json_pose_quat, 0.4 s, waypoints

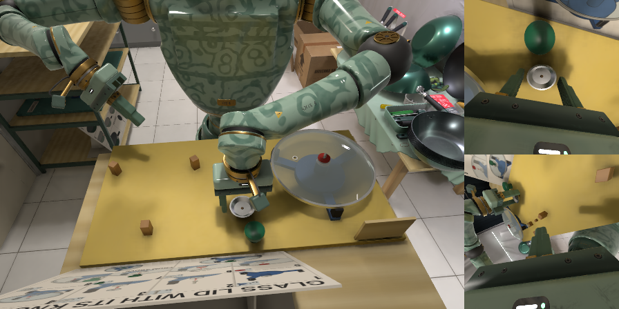R 405 -181 157, 21 68 -71, -21 -68 -71, 0. L 550 63 46, 0 1 -100, 14 -99 -1, 68. Base. Camera 885 71 573, -67 -5 -74, -6 100 -2
{"right": {"position": [0.405, -0.181, 0.157], "rotation": [0.378, -0.913, 0.137, -0.059], "gripper": 0.000}, "left": {"position": [0.550, 0.063, 0.046], "rotation": [0.003, -0.997, -0.071, 0.000], "gripper": 0.068}, "base": [0.000, 0.000, 0.000]}

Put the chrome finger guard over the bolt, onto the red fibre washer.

{"left": {"position": [0.551, 0.063, 0.045], "gripper": 0.044}}
